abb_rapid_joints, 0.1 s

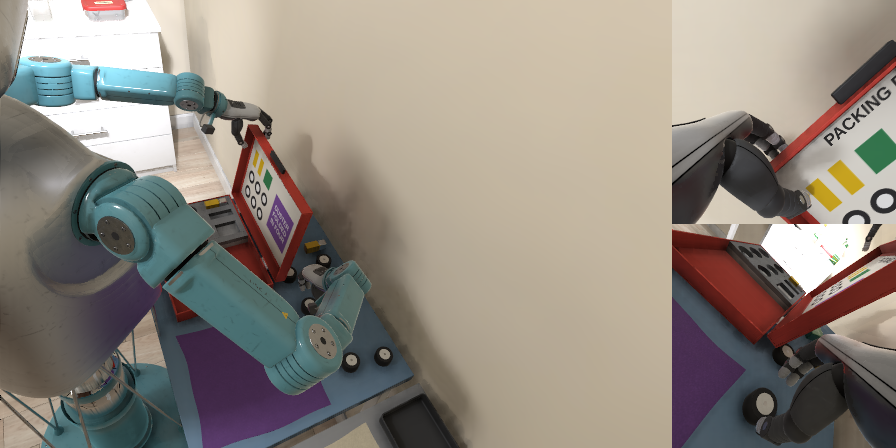R joints -12 60 -8 88 97 -47 -68, 336 -424 60, 0 0 -100, 65 76 0, 54, tips 15 12 124, 21 82 125, 5 81 125. L joints 76 1 -84 62 46 -36 33, 602 -123 265, 23 -20 -95, -71 63 -30, 50, tips 15 -14 124, 21 -79 125, 4 -79 125. Torso joints 412. Base. Camera -271 -560 986, 68 13 -72, 34 -93 16
T_ROB_R: MoveAbsJ [-11.6,59.9,-7.8,88.1,96.6,-47.1,-68.4], vmax, fine, tool0;
T_ROB_R: g_MoveTo 54.0;
T_ROB_R: Set_thumb [15.1,12.3,124.2];
T_ROB_R: Set_index [20.7,81.5,125.1];
T_ROB_R: Set_middle [4.5,81.0,125.4];
T_ROB_L: MoveAbsJ [75.9,1.5,-84.0,61.8,45.8,-36.2,32.6], vmax, fine, tool0;
T_ROB_L: g_MoveTo 49.9;
T_ROB_L: Set_thumb [15.2,-14.4,124.4];
T_ROB_L: Set_index [21.1,-79.3,125.4];
T_ROB_L: Set_middle [4.1,-79.4,125.1];
Set_torso [412.3];
Set_base [0.0,0.0,0.0];

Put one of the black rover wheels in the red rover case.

T_ROB_R: MoveAbsJ [-10.3,58.3,-8.8,86.1,96.2,-47.2,-70.0], vmax, fine, tool0;
T_ROB_R: g_MoveTo 54.2;
T_ROB_R: Set_thumb [15.1,12.4,124.2];
T_ROB_R: Set_index [20.7,81.7,125.1];
T_ROB_R: Set_middle [4.6,81.0,125.3];
T_ROB_L: g_MoveTo 49.8;
T_ROB_L: Set_thumb [15.4,-14.1,124.4];
T_ROB_L: Set_index [21.0,-78.7,125.5];
T_ROB_L: Set_middle [4.2,-79.3,125.1];
Set_base [0.2,0.1,0.0];
